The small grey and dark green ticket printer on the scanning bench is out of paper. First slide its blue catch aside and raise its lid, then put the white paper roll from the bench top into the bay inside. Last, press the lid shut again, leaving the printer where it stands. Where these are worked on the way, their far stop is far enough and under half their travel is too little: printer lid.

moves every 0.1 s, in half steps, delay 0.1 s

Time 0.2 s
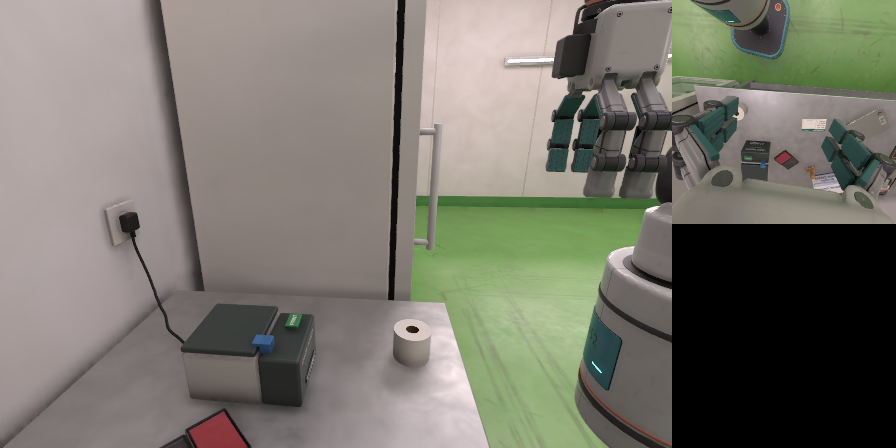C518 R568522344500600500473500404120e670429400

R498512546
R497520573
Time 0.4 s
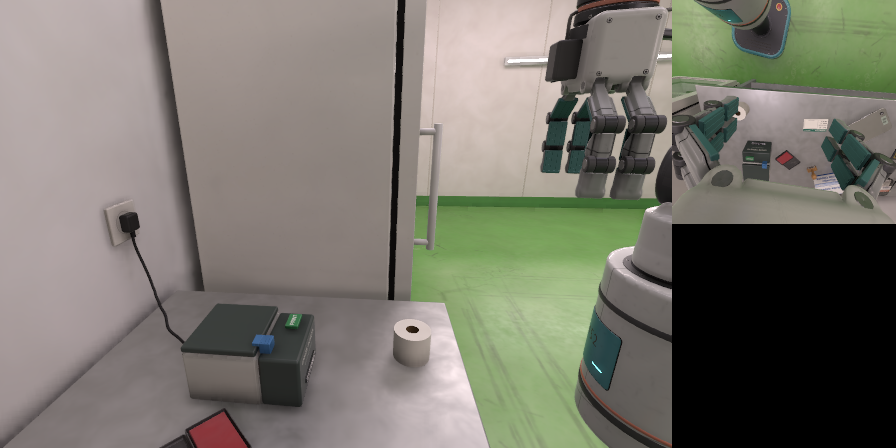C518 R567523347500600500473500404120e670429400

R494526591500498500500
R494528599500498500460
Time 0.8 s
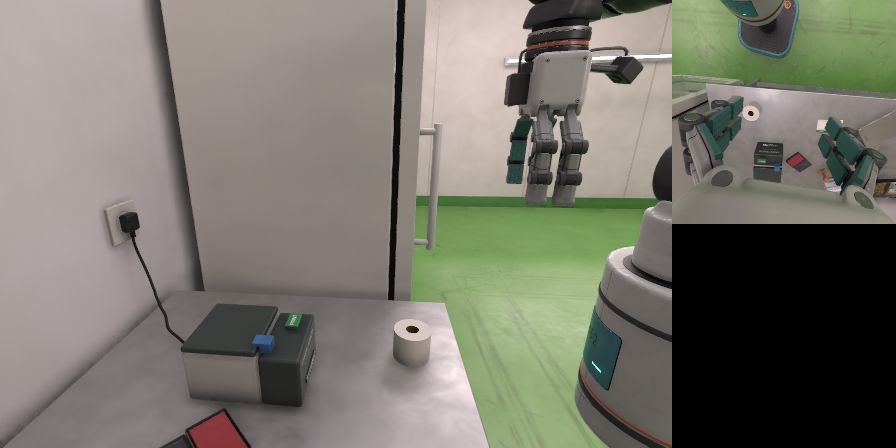C518 R565530366500600499474499404103e675429399

R493530601503500501462
R492528602503500501500
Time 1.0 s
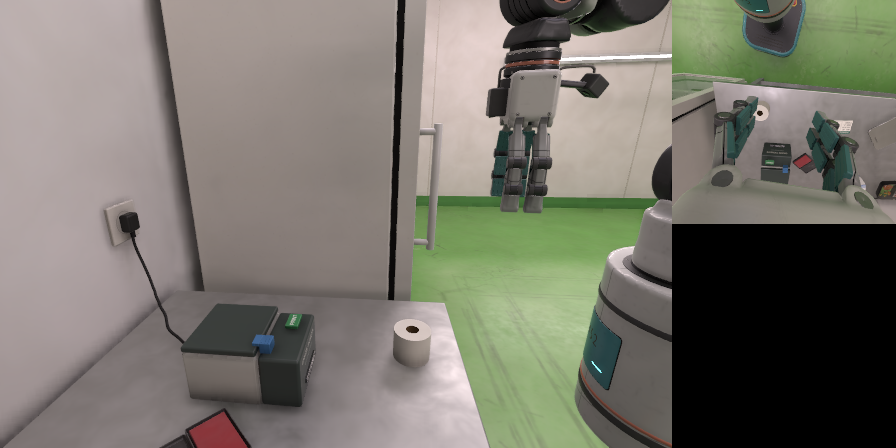C518 R564533377500600499475499403077e675429397

R493528601503498501500
R493530601
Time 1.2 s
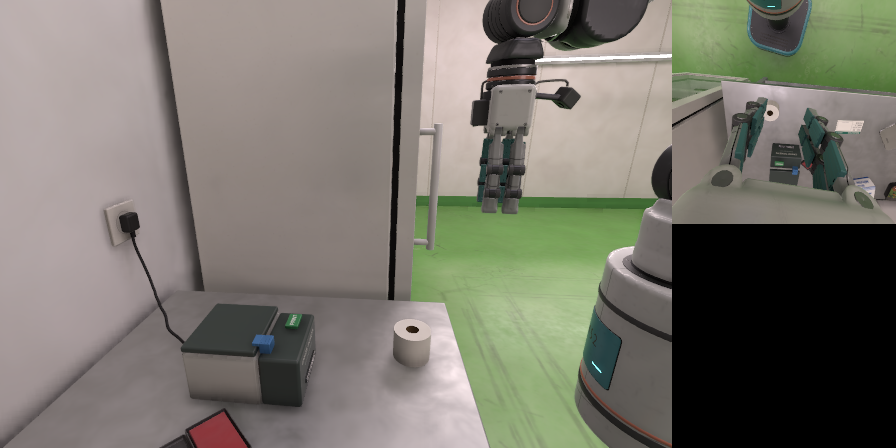C518 R563537388500600499475499403055e674429394

R492530602
R492528602503498501500
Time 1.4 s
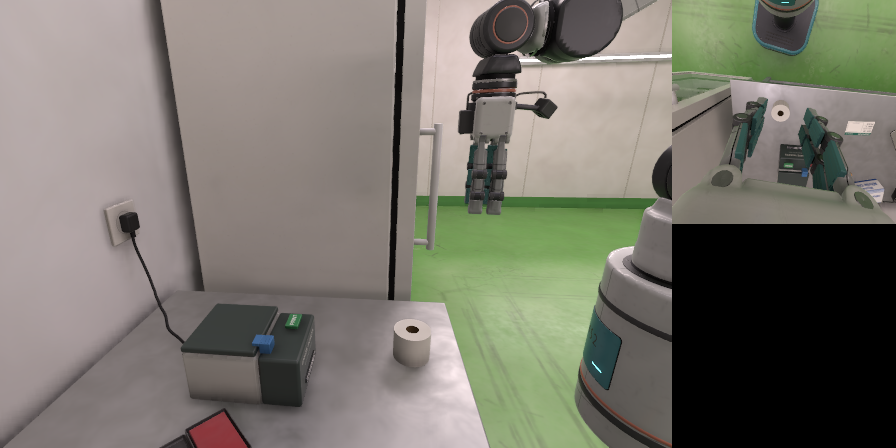C518 R562540399500600499475499403055e671428392

R492528602
R490530601
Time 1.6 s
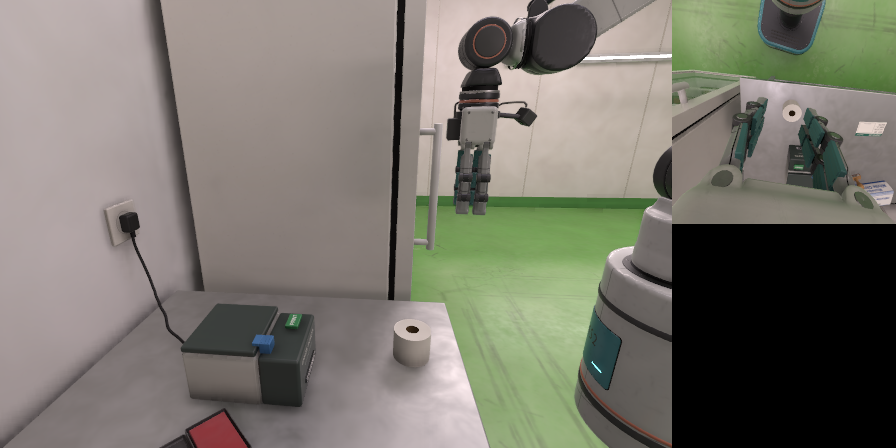C518 R561544410500600499476499403055e666428392

R484532598503498501500
R472534594
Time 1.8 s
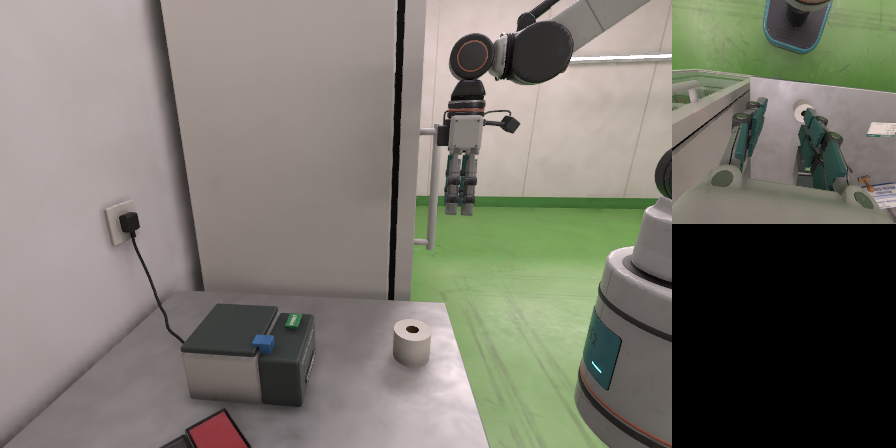C518 R560548421500600499476499403055e660428392

R450536570503498501500
R426538537503496501500
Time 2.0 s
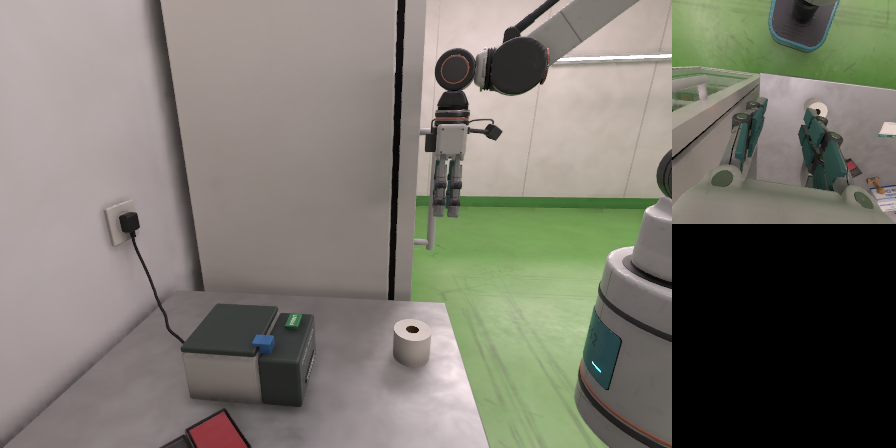C518 R556552431500600499477499403055e652428395

R415532500502496499500
R414522465502496499500
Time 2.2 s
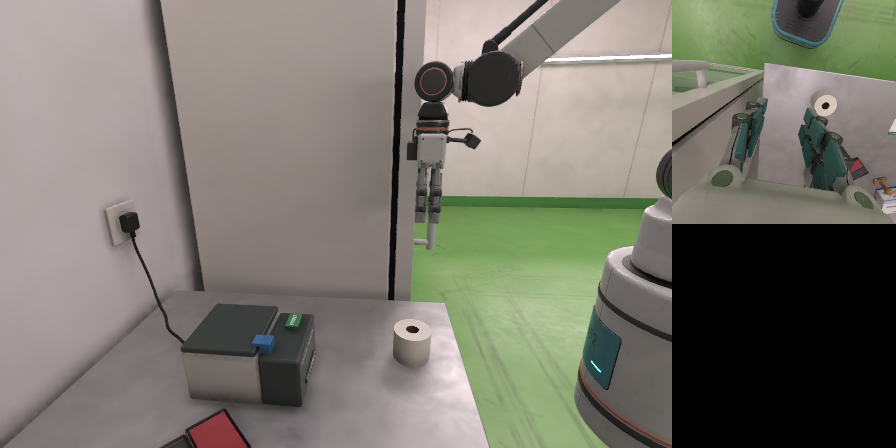C518 R547556433500600499479499402055e641429399

R419514443501496502500
R422512433501496502500
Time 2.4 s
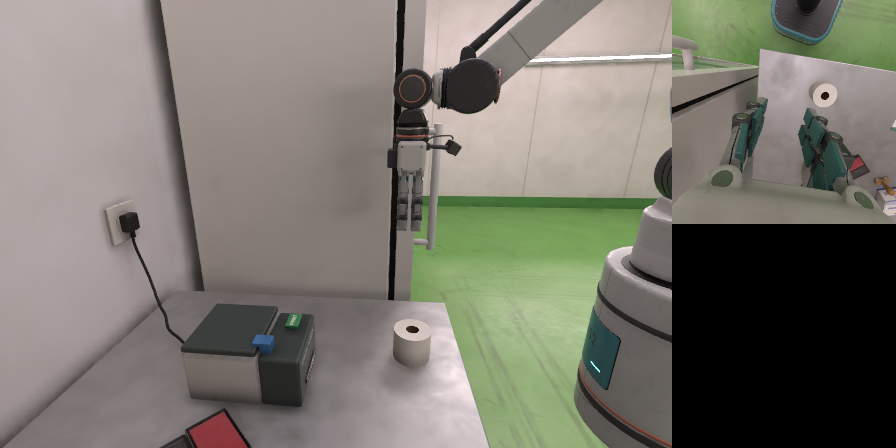C518 R537559428501600500480500402055e632431401

R424510432501496502500
R421510432498496501500
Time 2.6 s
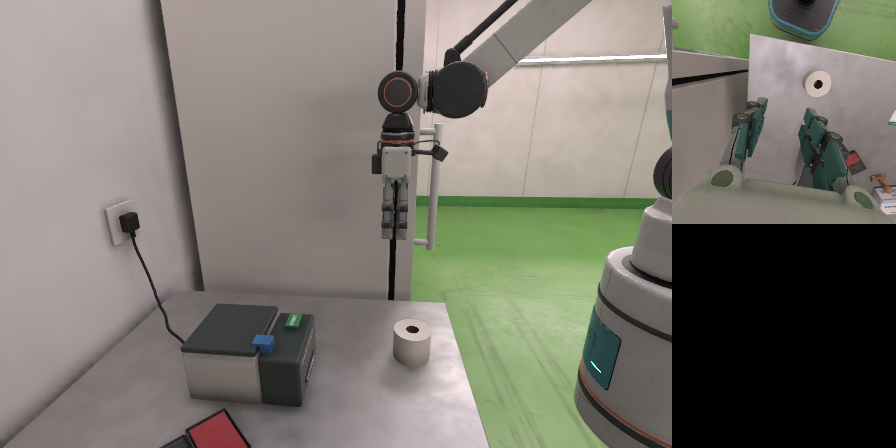C518 R528560421501600501482501402055e625433400

R422508433498496501500
R422508433
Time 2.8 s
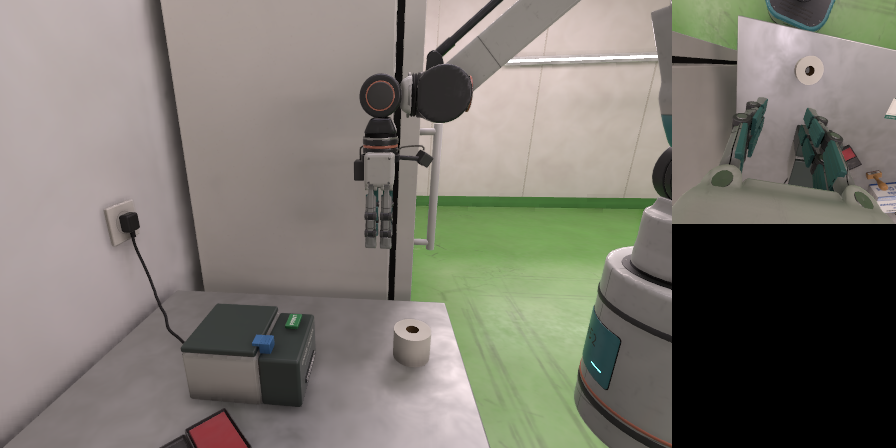C518 R519561413501600500483501401055e618435399

R424510432499496503500
R425510434
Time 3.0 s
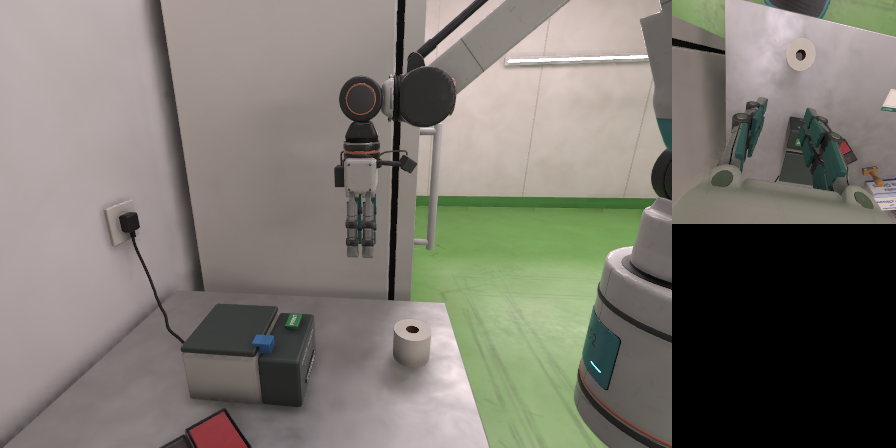C518 R510563406501600501484501401055e612438398

R425510434498498501500
R426514436498496501500
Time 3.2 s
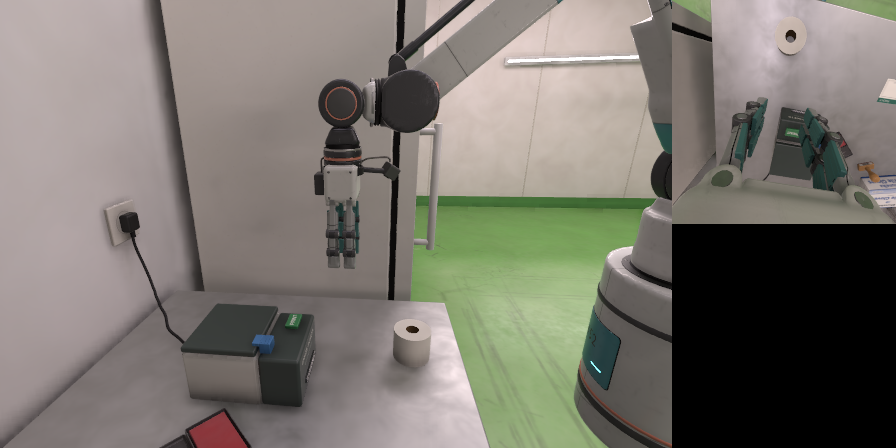C518 R502564398500600501485501401055e605441395

R426520436
R426526436498498501500
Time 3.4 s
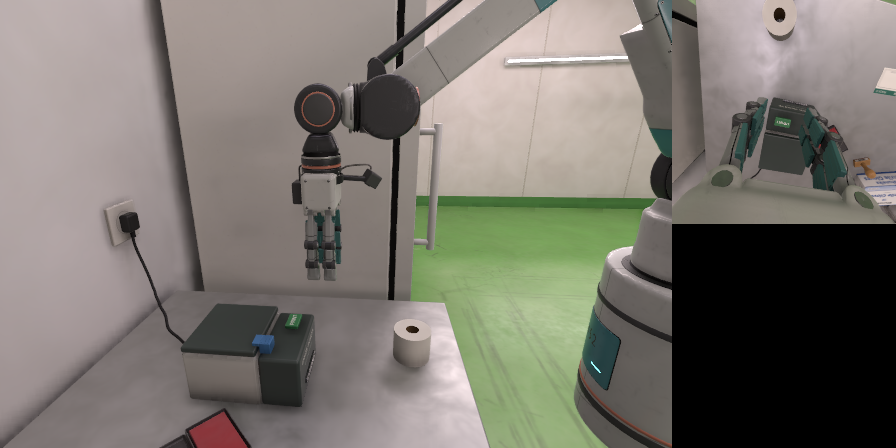C518 R493566391501600501487501401055e598445393

R431530440
R436534444
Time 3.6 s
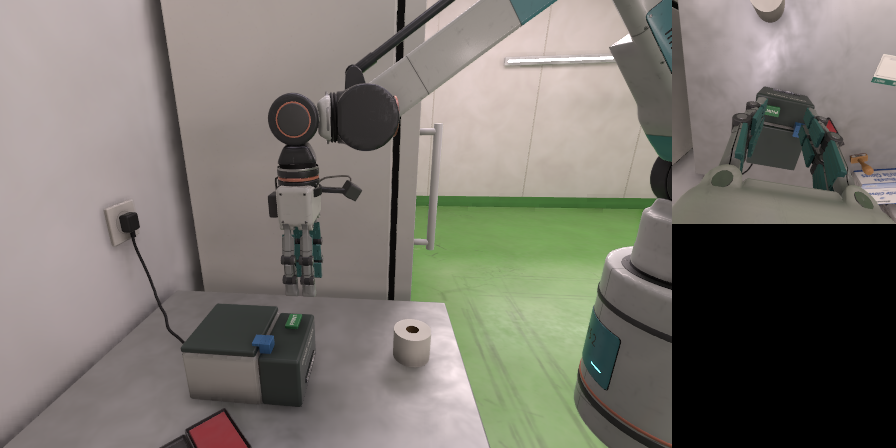C518 R485570384501600500488501401055e591451390

R449530457
R467520471
